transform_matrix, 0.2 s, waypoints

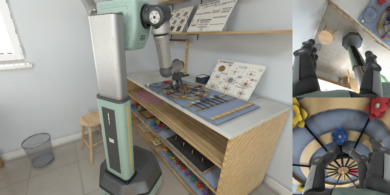R 538 -185 833, 10 -2 -100, 99 -11 10, 4, tips 0 -12 144, 23 77 145, 0 10 147, -23 84 143. L 411 331 1315, 0 0 -100, 0 -100 0, 126, tips 0 76 145, 23 -74 147, 0 -74 147, -23 -74 147. Base. Camera -792 -690 1308, 78 50 -38, 53 -85 -2
right matrix: 0.113 0.989 0.097 0.538 0.994 -0.112 -0.017 -0.185 -0.006 0.098 -0.995 0.833; gripper: 0.004; thumb: 0.000 -0.012 0.144; index: 0.023 0.077 0.145; middle: 0.000 0.010 0.147; ring: -0.023 0.084 0.143
left matrix: 1.000 0.001 -0.002 0.411 0.001 -1.000 0.000 0.331 -0.002 0.000 -1.000 1.315; gripper: 0.126; thumb: 0.000 0.076 0.145; index: 0.023 -0.074 0.147; middle: 0.000 -0.074 0.147; ring: -0.023 -0.074 0.147
base: 0.000 0.000 0.000

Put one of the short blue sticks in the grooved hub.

right matrix: 0.117 0.988 0.097 0.538 0.993 -0.116 -0.014 -0.184 -0.003 0.098 -0.995 0.833; gripper: 0.017; thumb: 0.000 -0.019 0.145; index: 0.023 0.090 0.138; middle: 0.000 0.017 0.147; ring: -0.023 0.095 0.136
left matrix: 1.000 0.001 -0.001 0.411 0.001 -1.000 0.000 0.331 -0.001 0.000 -1.000 1.315
